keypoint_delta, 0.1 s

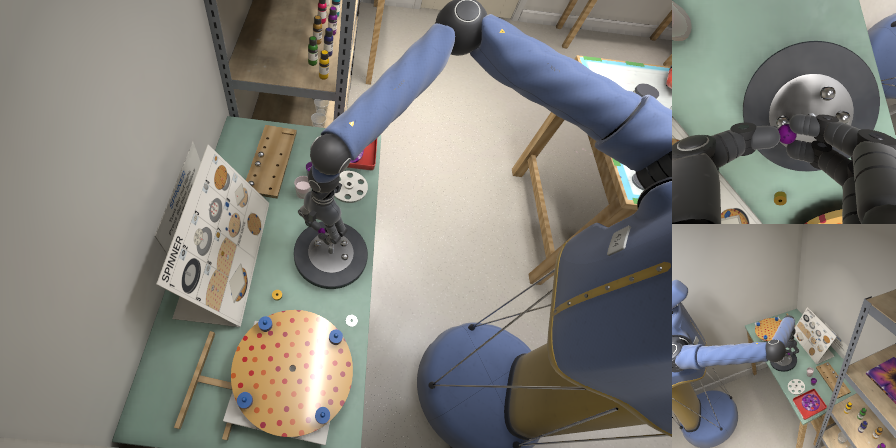R 18 1022 592, 0 100 0, 80 0 -60, 8, tips 0 -16 157, 15 15 160, -15 14 160. Base. Camera 1114, 5 85 52, 100 -6 0

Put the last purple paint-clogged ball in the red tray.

R506497559507500498492500504t500506497i500492496m500493497 B500500500
